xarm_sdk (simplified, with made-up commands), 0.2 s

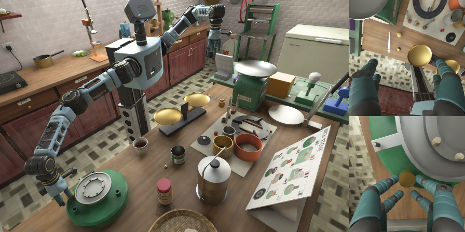R 55 -762 80, 0 0 -100, 93 -36 0, 29, tips 19 -22 132, 19 23 132, -19 15 131, -19 -15 131. L 434 183 419, 0 0 -100, 0 -100 0, 112, tips 19 66 131, 19 -66 131, -19 -66 131, -19 66 131. Base. Camera 677 -944 815, -34 72 -61, 92 39 -5
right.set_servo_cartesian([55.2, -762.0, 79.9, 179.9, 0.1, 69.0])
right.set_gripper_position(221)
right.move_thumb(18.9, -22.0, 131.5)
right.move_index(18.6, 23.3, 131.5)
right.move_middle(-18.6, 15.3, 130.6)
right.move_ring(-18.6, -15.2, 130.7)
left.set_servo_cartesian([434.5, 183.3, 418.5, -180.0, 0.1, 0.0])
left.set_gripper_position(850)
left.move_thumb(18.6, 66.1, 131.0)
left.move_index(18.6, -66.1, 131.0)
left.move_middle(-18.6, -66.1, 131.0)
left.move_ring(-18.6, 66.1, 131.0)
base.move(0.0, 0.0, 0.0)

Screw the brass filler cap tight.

right.set_servo_cartesian([52.0, -760.7, 79.8, 180.0, 0.0, 58.1])
right.set_gripper_position(80)
right.move_thumb(18.9, 3.3, 119.4)
right.move_index(18.6, -15.0, 111.0)
right.move_middle(-18.6, -18.9, 109.3)
right.move_ring(-18.6, 18.9, 109.3)
left.set_servo_cartesian([434.7, 182.9, 418.6, -180.0, 0.1, 0.0])
base.move(0.0, -0.1, 0.0)
